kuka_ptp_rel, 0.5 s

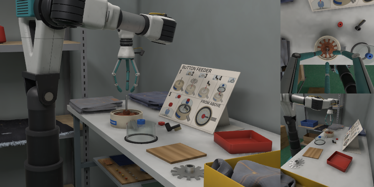R joints 80 4 -84 76 -102 93 23, 487 148 171, 0 0 -100, -67 -74 0, 45, tips 0 -29 199, 25 14 200, -25 14 200. Torso joints 434. Base. Camera -539 -1318 467, 59 79 -17, 80 -60 0

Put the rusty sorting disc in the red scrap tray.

PTP_REL {A1 -3.73, A2 -0.16, A3 -2.55, A4 -1.79, A5 -2.89, A6 -4.03, A7 -1.06}
